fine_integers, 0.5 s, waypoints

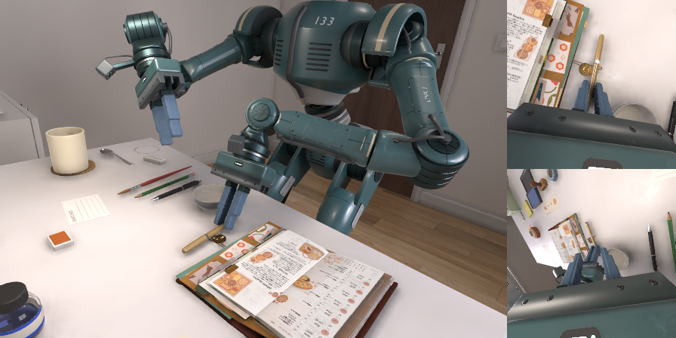R 535 44 164, 12 57 -81, -3 -82 -58, 34. L 493 151 17, 52 9 -85, 17 -99 0, 12. Camera 832 542 341, -67 -64 -39, -71 70 6
53523,4429,16356,-25248,894,-1407,3392,49251,15108,1677,-29701,-2544,-8380,1173

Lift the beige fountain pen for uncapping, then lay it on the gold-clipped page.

53527,4435,16360,-25247,895,-1407,3392,49169,15060,2688,-29653,-2515,-8501,568
